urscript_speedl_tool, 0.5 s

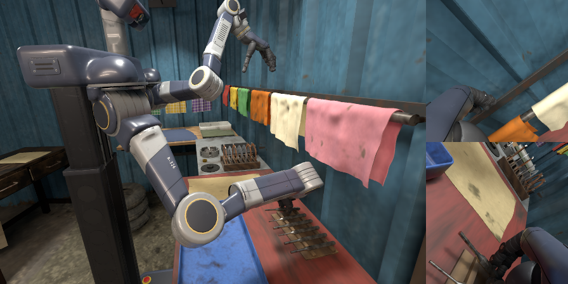R 237 443 612, 25 96 15, -21 -10 97, 3, tips 15 38 124, 24 54 125, 6 58 125, -10 41 58, -21 40 53. L 183 -33 854, 0 100 0, -99 0 -11, 96, tips 15 12 123, 21 -106 124, 4 -106 125, -13 -107 122, -28 -104 102. Base. Camera 1290, -1 29 96, 100 5 0

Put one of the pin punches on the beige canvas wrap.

speedl(in_tool([-0.007, 0.002, -0.026, 0.00, 0.00, 0.00]), a=5) # right
rq_move(255) # right
set_thumb([-0.003, 0.000, 0.001]) # right
set_index([0.000, 0.000, 0.000]) # right
set_middle([0.000, 0.000, 0.000]) # right
set_ring([-0.001, 0.005, -0.004]) # right
set_little([-0.001, 0.002, -0.004]) # right
speedl(in_tool([0.000, 0.000, 0.000, 0.00, 0.00, 0.00]), a=5) # left
rq_move(0) # left
set_thumb([0.000, 0.000, 0.000]) # left
set_index([0.000, 0.000, 0.000]) # left
set_middle([0.000, 0.000, 0.000]) # left
set_ring([0.000, 0.000, 0.000]) # left
set_little([0.000, 0.000, 0.000]) # left
set_base([0.000, 0.000, 0.000])
